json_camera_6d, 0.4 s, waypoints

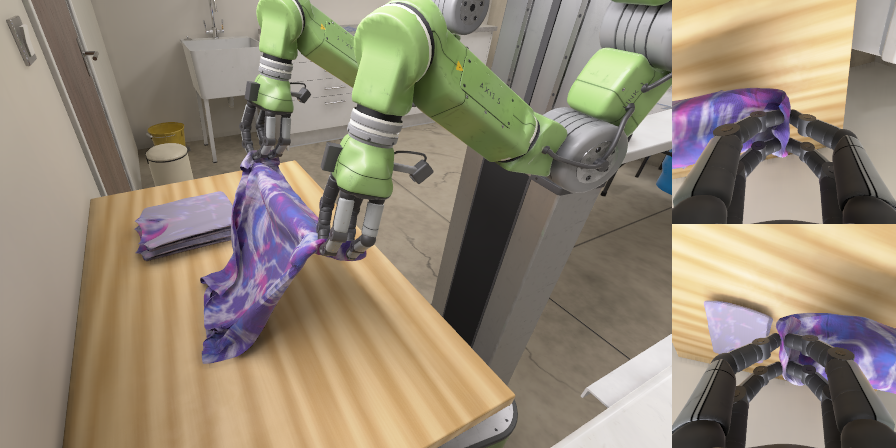R -151 -143 741, -25 86 44, 68 48 -55, 0, tips 19 -9 144, 18 7 144, -18 9 144, -18 -7 144. L 3 30 491, -25 86 44, 19 49 -85, 0, tips 18 9 144, 18 -6 143, -18 -9 144, -18 7 144. Base. Camera 518, 1 -82 -57
{"right": {"position": [-0.151, -0.143, 0.741], "rotation": [0.687, -0.164, 0.708, 0.682, 0.481, -0.550], "gripper": 0.000, "thumb": [0.019, -0.009, 0.144], "index": [0.018, 0.007, 0.144], "middle": [-0.018, 0.009, 0.144], "ring": [-0.018, -0.007, 0.144]}, "left": {"position": [0.003, 0.030, 0.491], "rotation": [0.949, 0.134, 0.286, 0.188, 0.489, -0.852], "gripper": 0.000, "thumb": [0.018, 0.009, 0.144], "index": [0.018, -0.006, 0.143], "middle": [-0.018, -0.009, 0.144], "ring": [-0.018, 0.007, 0.144]}, "base": [0.000, 0.000, 0.000]}

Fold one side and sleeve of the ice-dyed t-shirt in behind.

{"right": {"position": [-0.177, -0.160, 0.712], "rotation": [0.661, -0.087, 0.745, 0.674, 0.507, -0.538], "gripper": 0.000, "thumb": [0.018, 0.014, 0.131], "index": [0.018, -0.024, 0.124], "middle": [-0.018, -0.023, 0.123], "ring": [-0.018, 0.023, 0.124]}, "left": {"position": [-0.023, 0.014, 0.462], "rotation": [0.926, 0.212, 0.313, 0.187, 0.463, -0.867], "gripper": 0.000, "thumb": [0.018, -0.013, 0.131], "index": [0.018, 0.022, 0.125], "middle": [-0.018, 0.022, 0.124], "ring": [-0.018, -0.023, 0.124]}, "base": [0.001, 0.000, 0.000]}
